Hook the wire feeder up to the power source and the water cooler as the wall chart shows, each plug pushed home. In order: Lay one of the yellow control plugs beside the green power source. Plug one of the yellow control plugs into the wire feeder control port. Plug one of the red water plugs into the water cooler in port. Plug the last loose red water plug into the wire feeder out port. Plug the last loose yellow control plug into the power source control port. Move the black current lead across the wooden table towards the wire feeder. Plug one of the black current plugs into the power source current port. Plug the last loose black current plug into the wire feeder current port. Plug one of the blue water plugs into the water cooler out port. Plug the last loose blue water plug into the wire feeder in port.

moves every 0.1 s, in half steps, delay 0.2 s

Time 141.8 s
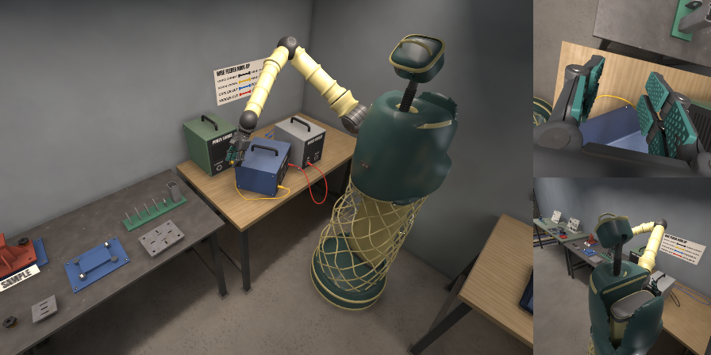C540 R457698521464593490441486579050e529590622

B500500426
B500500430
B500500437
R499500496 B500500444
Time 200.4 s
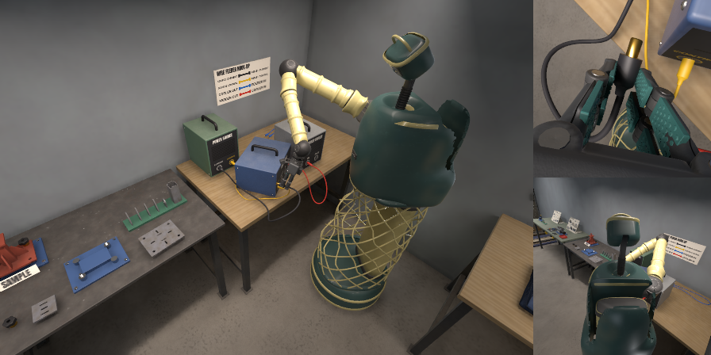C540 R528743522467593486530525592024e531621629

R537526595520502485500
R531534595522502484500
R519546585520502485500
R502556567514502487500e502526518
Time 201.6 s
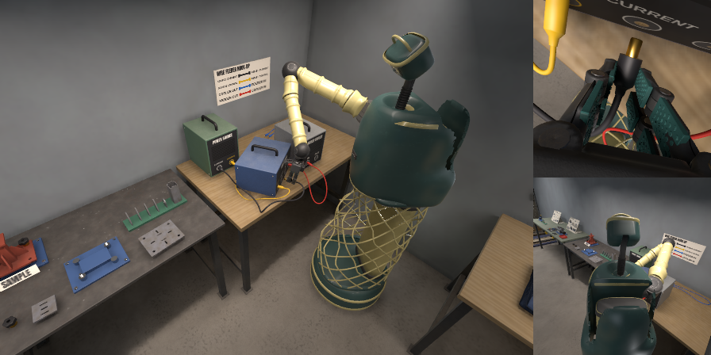C540 R540764558483598506533500594024e536628644

hold
R499500498
hold
R499500498
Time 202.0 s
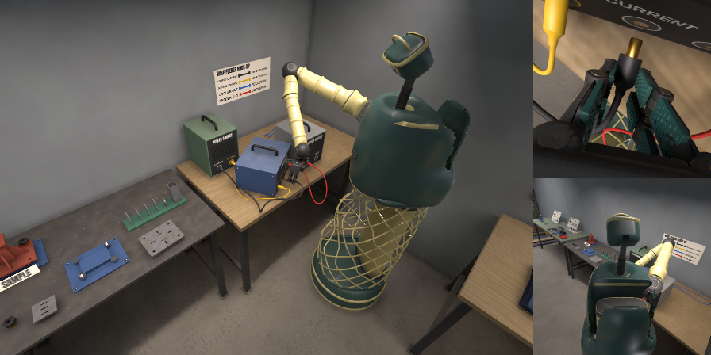C540 R540764558483598506533500594024e536628644

hold
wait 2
R496500501
R493502504500498500500
R493502504
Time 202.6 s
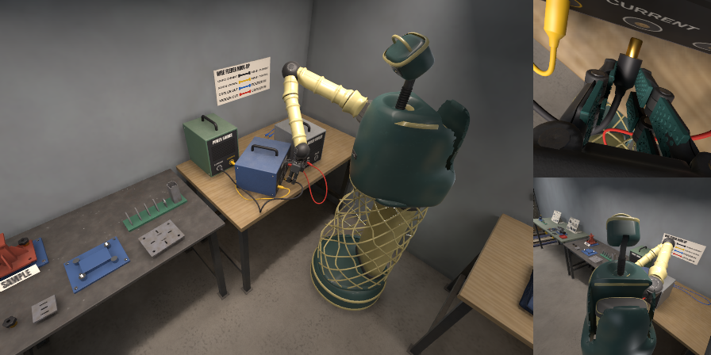C540 R539764558483598506533500594024e536628644

R493502504
R492502503
R492500503
R491500503
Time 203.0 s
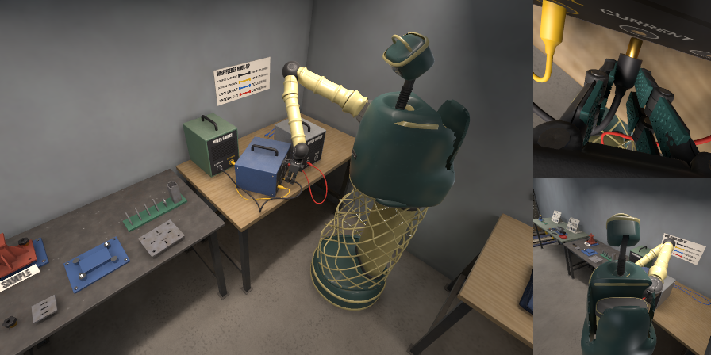C540 R538765559483598506533500595024e536628645

R491500503
R492498503
R491498503
R491500503
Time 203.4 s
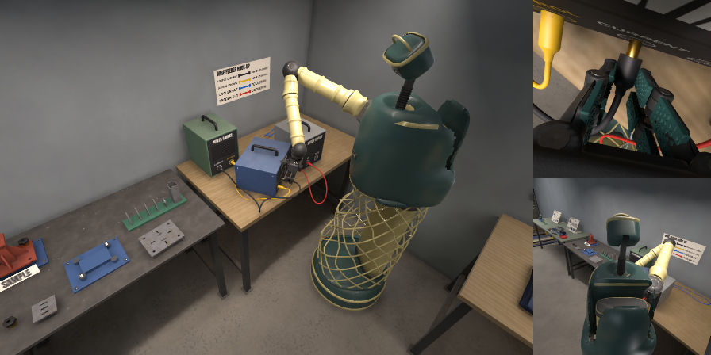C540 R536765559483598506532500595024e537628645

R489500504500500500500
R489500504
R489500504
R489500504
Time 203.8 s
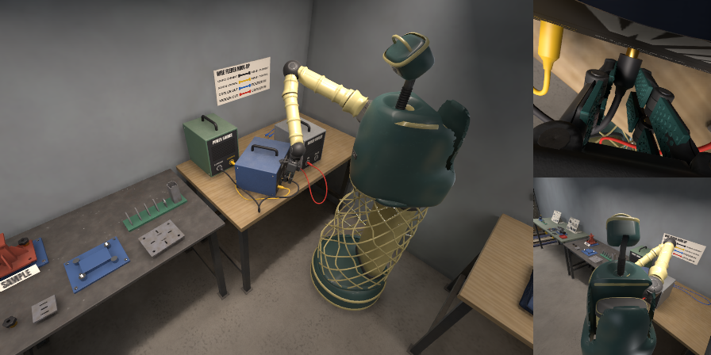C540 R534765560483598506532500595024e537627646

R487500505
R483500506
R483500506
R487500505
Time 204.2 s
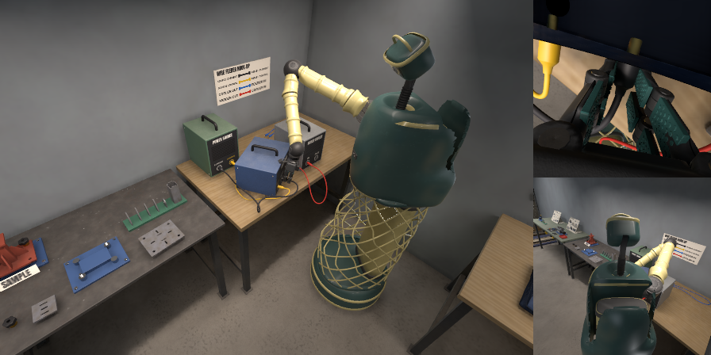C540 R532765561484599505532500595024e538627646

hold
hold
hold
R496500499
R501500497
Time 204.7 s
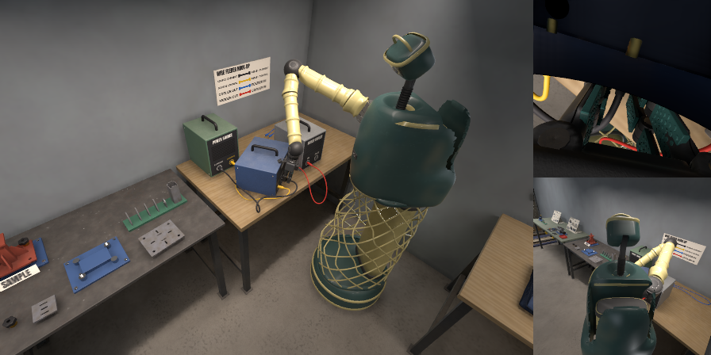C540 R532765561485599505532500595024e538626647

R503500497
hold
hold
R504498499500500500517
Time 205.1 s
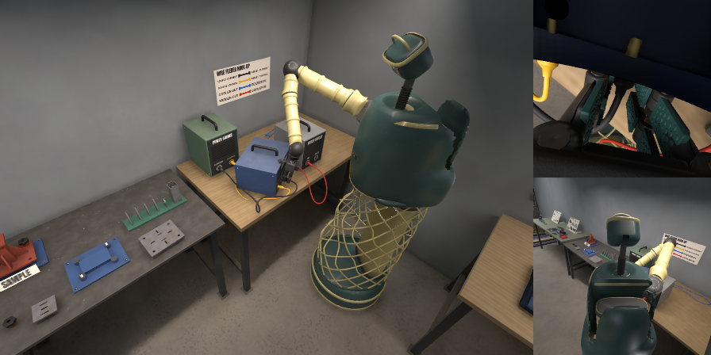C540 R532765561484598506533500595024e538626646

hold
hold
hold
R500494500
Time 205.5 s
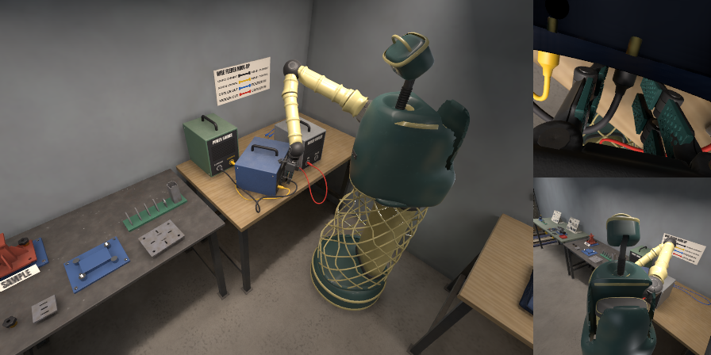C540 R532765561484598506533500594041e538626646

R501480497
R503470497
R505466496
R508462493500498500500
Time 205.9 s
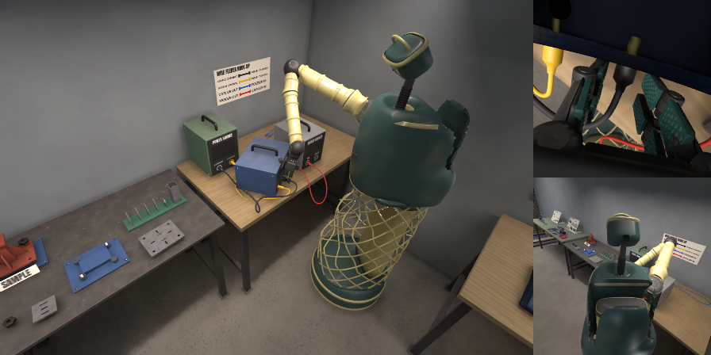C540 R533762560484598506533500594041e538625646

R511456490498498501500e517472507
R516440486494498502500e528466520
R520420485489496506500e546456535
R512404485487496506500e559448543
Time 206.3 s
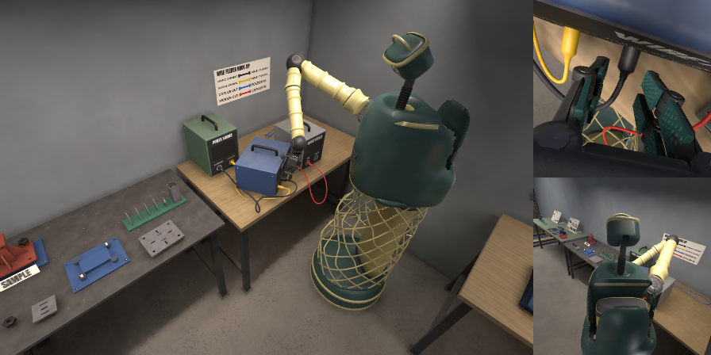C540 R535753559483598504532501595041e542618647

R499400490491496503500e566446543
R487398494494498500508e567442536
R484394497e567440528
R470392500500498500517e561446523
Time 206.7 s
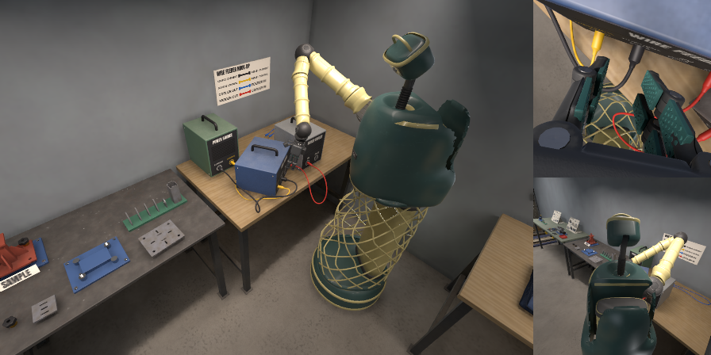C540 R536731556479598496529510595041e554607656

R449394501500498506500e556458521
R420412500499498515513e539474514
R391444502498498520500e511490502
R374472501500496519512e486502490
